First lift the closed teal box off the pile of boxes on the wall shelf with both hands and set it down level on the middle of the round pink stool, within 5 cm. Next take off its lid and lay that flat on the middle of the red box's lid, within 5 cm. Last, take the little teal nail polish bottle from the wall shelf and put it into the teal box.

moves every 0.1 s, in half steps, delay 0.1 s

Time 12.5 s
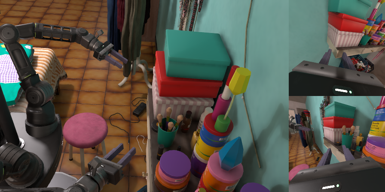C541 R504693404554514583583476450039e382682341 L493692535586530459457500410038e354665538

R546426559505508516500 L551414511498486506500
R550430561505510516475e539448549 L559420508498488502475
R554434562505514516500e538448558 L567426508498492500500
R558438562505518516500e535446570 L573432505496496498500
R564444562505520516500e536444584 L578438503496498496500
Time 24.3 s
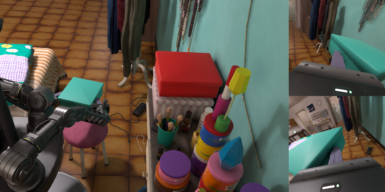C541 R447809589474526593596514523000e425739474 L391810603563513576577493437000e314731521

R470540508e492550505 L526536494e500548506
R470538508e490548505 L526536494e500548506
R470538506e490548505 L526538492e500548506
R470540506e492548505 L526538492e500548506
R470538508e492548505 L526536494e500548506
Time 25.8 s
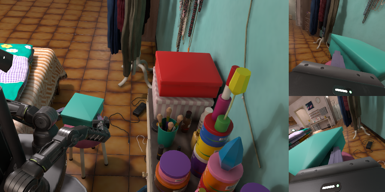C541 R447846588474526593596514523000e425774474 L391846603563514576577493437000e313766521

R470536508e492546505 L526534494e500546506
R470536508e492546505 L526532494e500544506
R470528508e490538505 L526526492e502538506
R470520508e488530505 L526518492e502530506
R470512508 L526510494e500518506
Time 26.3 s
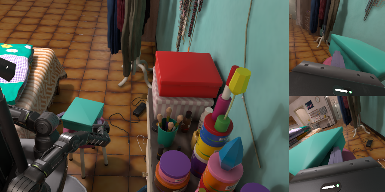C541 R447855588474526593596514523000e425783474 L391855603563514576577493437000e314775521

Le500512506
hold
hold
R474506502 L529504488
R480518495 L535514482
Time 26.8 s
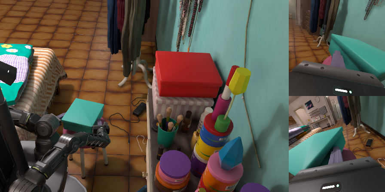C541 R447857588474526593596514523000e425785474 L391857603563514576577493437000e314777521

R481526491 L537522477
R481528489 L536526475
R480526493 L535522480e501530514
R478520499 L531518484e504520524
R474516504 L527514490e506516528
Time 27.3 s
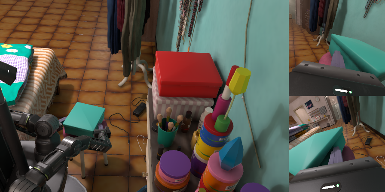C541 R450864584474526593596514523000e428789472 L394864599563513576577493437000e313784521

R474512508 L526510494e506512526
R476506508 L520502495
R482504503 L514500497500506500500
R492502501 L504500500
R504500498 L492498503
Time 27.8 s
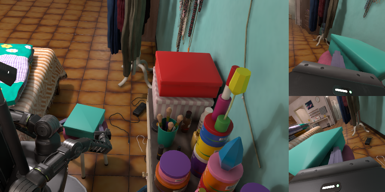C541 R450867584474525593596513523000e428793472 L394867598564513576577493436000e314785524

R514492495 L480490505
R524478492 L470478506
R523464490 L476466504
R516458493 L484456503e499456486
R508460497e494466504 L488460503e499466484
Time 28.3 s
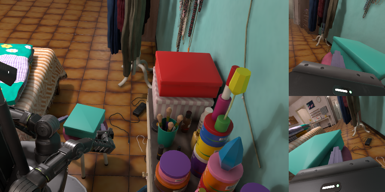C541 R455861583472525593596514525000e431789471 L389861600565513574575493435000e314776523

R506470498 L494470500
R504484498 L498482500
hold
hold
hold
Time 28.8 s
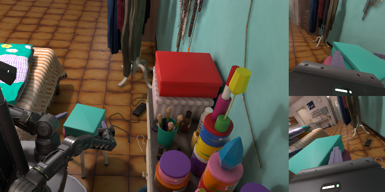C541 R456856583472525593596514525000e430786471 L387856600565513574576493435000e315772522

hold
hold
R500498498 L502500500
R500496498500502500500
hold
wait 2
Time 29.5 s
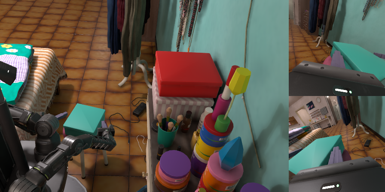C541 R456856582473525593596514524000e430785471 L388856600565513574576493435000e315773522

R492502501 L510496495
R482502503 L520496493
R476500506 L526496492
R476498506 L526494492
R480490503 L522488495
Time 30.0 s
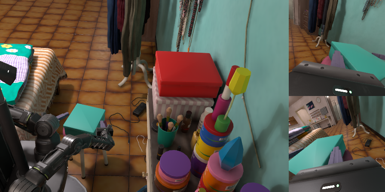C541 R453856583473525593596514524000e429784472 L391856599565513575576493435000e314774522

R480480503 L518480495
R480470505502496500500 L520470495
R480464505e486478505 L520462495
R478466505 L518466495
R478476505 L518474495
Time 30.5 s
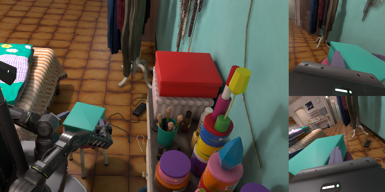C541 R452850583475525594597513522000e426776473 L392850599564514576577494437000e315768519

R478486505
L518492495
hold
hold
hold
R480492505 L520490495
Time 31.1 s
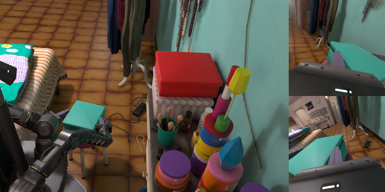C541 R452848583475525594597513522000e426775472 L392848599563514576577494437000e315766519

R480484505e496494502 L520482495e503486514
R478472505e496482504 L518472495e503476514
R478464505e496474504 L518462497e501470510
R478456505e496466502 L520456495e501462508
R480448505e496460502 L520448495e503454508
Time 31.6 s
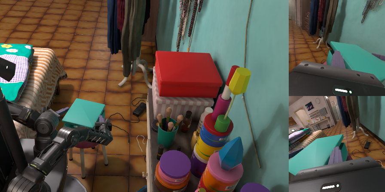C541 R452842583475525594597513522000e426770472 L392841599563514576577494437000e315761519

R478448505e496458502 L518446495e502452506
R478450505e496460502 L518448495e503456508
R480456505e496464502 L520454495e501460508
R480458505e496466502 L520454495e501462508
R478456505e496466502 L518454495e501462508
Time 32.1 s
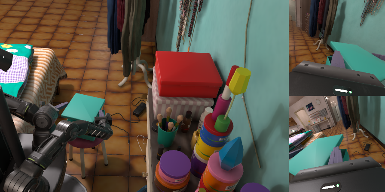C541 R452828583475525594597513522000e426755472 L392827599563514576577494437000e316746519

R478458505e496466502 L518458495e501464508
R478460503e496470502 L518460495e501466510
R478462503e496470502 L520460495e501468508
R480464505e496472504 L520462495e501470508
R478460505e496470504 L518458495e501466508
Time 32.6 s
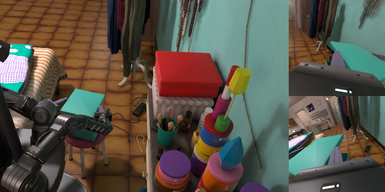C541 R452817583475525594597513522000e426745472 L392817599563514576577494437000e316735519

R478460505e496468502 L518456495e501464508
R478456505e496466502 L518456495e501462508
R480460505e496468502 L520458495e501466510
R480458505e496468502 L520456495e501464510
R478458503e496466502 L518456495e501464508
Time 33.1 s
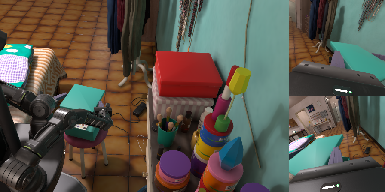C541 R452808584475525594597513522000e426736472 L392807599563514576577494437000e316727519

R478458503e496466502 L518458495e501466508
R478460505e496470502 L518460495e501466508
R480464505e496472502 L520460495e501468508
R480462505e496472504 L520460495e501468508
R478462503e496470502 L518460495e501468510
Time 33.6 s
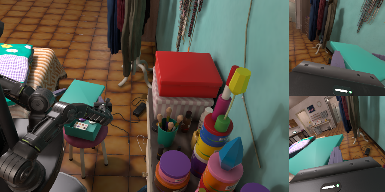C541 R452796584475525594597513522000e426724472 L392796599564514576577494437000e316714519

R478462503e496470502 L518460495e501468510
R478464505e498472504 L520462495e499470510
R478470505e498478504 L520470495e497478512
R478480505 L518480495e499488512
L520488495e501496510
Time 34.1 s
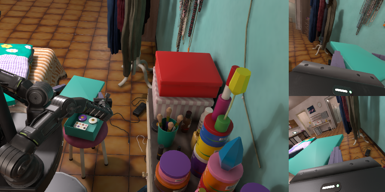C541 R452789583475525594597513522000e426716472 L392788599563514576577494437000e315707519

Le503502510
hold
hold
hold
R486480499500500502500 L528480500500512498500
R493464492500508502500 L541462507500520498500
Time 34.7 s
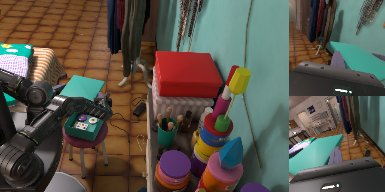C541 R452788584475525594597513522000e426715472 L392788599563514576577494437000e315706519

R501448488502512502500 L553448512500524498500
R507440485502514502500e477434490 L561438514502528498500
R517428485500518502500e475430488 L573426513502530498500
R523420484500518502500e477430482 L581418513502528498500
R529416486502514502500 L585414506502526498500
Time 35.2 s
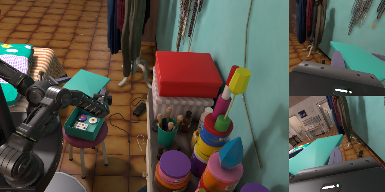C541 R459775578492525596599513505000e422698469 L402775604576514564565493424000e323693527

R531416488500512502500 L584414502502524498500
R533414490500510500500 L584412498502522498500
R533414490502508500500e488456475 L584412494502520498500
R533412490502508502500e488460475 L582410490500518496500
R533410490502508502500e492460470 L579410489500518496500
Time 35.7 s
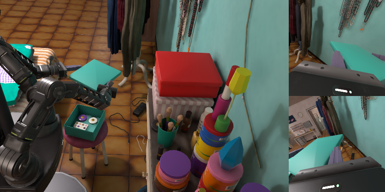C541 R472753573508525596599513489000e420682461 L421752607585514550551494414000e337674530

R531408490502506500500e494462468 L577410485502518498500
R529408488502506500500e494464468 L575408483502518498500
R527406486502506502500e494466468 L575408481502518498500
R527404486502506502500e492468468 L573408479500516496500
R525404484502506500500e490470467 L571406477500518496500
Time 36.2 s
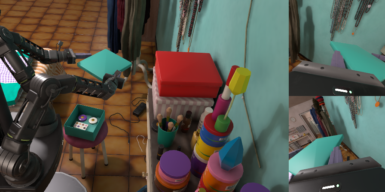C541 R486727566520525595596514477000e417669450 L440726606591514539540493409000e349662521

R521406481500508500500e488470467 L568406473502518498500
R521406479500508500500e486472467 L568406471502518498500
R518404475502508500500e486474467 L568406469502520498500
R518408473502510502500e486476467 L568408465500522498500
R520408469502510502500e484478469 L570410461500522498500
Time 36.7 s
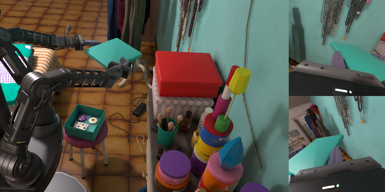C541 R496705558530525592593513466000e415662442 L454704603595514529530493405000e351660517

R518410465502510500500 L569412457500520498500
R518414463500512500500 L571414455500522498500
R519418459500512500500 L573418451500522498500
R521420456502512500500 L575422447500522498500
R523424452502512500500 L576426441500524498500
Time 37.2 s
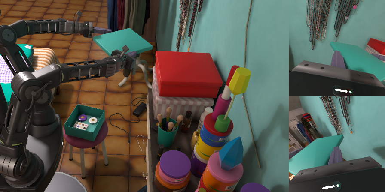C541 R506680543545525586586513451000e409656431 L473679595598514513514493401000e358656518

R525428450500512500500 L576428437500524498500
R527434448500514502500e480496499 L578434433500522498500
R528440444502514502500e484496501 L579440428500522498500
R530446442502512500500e492496499 L581444424500522498500
R532450440500512500500 L583450420500522500500
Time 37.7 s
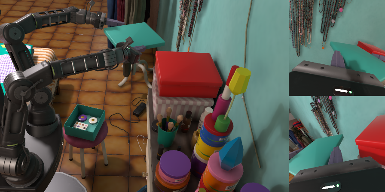C541 R516664527557525578578514439000e405654429 L490663583599513498499493400000e365655522

R536456439500512500500 L583456418500522500500
R538462439502510500500 L583460416500522498500
R540468439502510500500 L582468414498520498500
R540472437502510500500 L582472410498518500500
R542476437500510500500 L580476408500518500500
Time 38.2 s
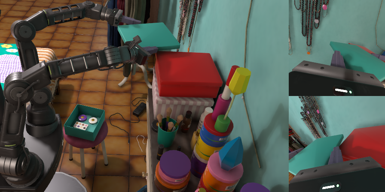C541 R528653507568525569569514428000e406653427 L511653566598513483484493402000e377653527

R544482439500508500500 L580480408500518498500
R548488439502508500500 L580484408498518498500
R548490439502506500500 L580488406500516498500
R548492439500506500500 L580492404500516500500
R550496438500506500500 L578494407498516500500
